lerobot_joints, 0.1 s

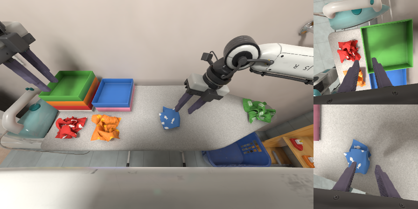R joints 92 51 -92 121 -83 73 -111, 382 -116 965, 0 30 -95, 1 -95 -30, 52. L joints 114 70 -96 101 -79 105 -58, 420 390 1077, 0 0 -100, 100 -1 0, 36. Torso joints 385. Base. Head 0 55. Camera 142 0 1343, 57 0 -82, 0 -100 0
{"right_j1.pos": 92.1, "right_j2.pos": 51.0, "right_j3.pos": -92.0, "right_j4.pos": 121.1, "right_j5.pos": -83.0, "right_j6.pos": 72.6, "right_j7.pos": -111.4, "right_grip.pos": 41, "left_j1.pos": 113.6, "left_j2.pos": 70.2, "left_j3.pos": -95.8, "left_j4.pos": 101.1, "left_j5.pos": -78.9, "left_j6.pos": 104.6, "left_j7.pos": -58.4, "left_grip.pos": 28, "t1.pos": 385.2, "forward.pos": 0.0, "left.pos": 0.0, "turn_left.pos": 0.0, "pan.pos": 0.0, "tilt.pos": 54.9}

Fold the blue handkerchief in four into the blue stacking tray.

{"right_j1.pos": 94.8, "right_j2.pos": 46.9, "right_j3.pos": -93.0, "right_j4.pos": 119.8, "right_j5.pos": -83.7, "right_j6.pos": 78.3, "right_j7.pos": -108.1, "right_grip.pos": 43, "left_j1.pos": 113.6, "left_j2.pos": 70.2, "left_j3.pos": -95.8, "left_j4.pos": 101.1, "left_j5.pos": -78.9, "left_j6.pos": 104.6, "left_j7.pos": -58.4, "left_grip.pos": 28, "t1.pos": 385.2, "forward.pos": -0.1, "left.pos": 0.1, "turn_left.pos": 0.0, "pan.pos": 0.0, "tilt.pos": 54.9}
